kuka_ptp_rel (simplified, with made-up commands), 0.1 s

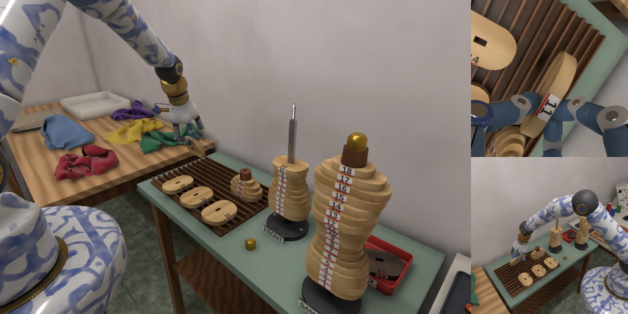R joints -34 40 -8 93 11 28 18, 578 276 935, 29 15 -94, 96 1 29, 7, tips 0 -17 146, 5 7 143, -6 7 143. Torso joints 569. Base. Camera 121 -441 1275, 60 67 -44, 73 -68 -4

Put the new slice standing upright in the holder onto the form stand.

PTP_REL {A1 -0.34, A2 -3.05, A3 -1.04, A4 4.86, A5 -0.96, A6 -5.76, A7 -0.60}
GRIP(0.0)
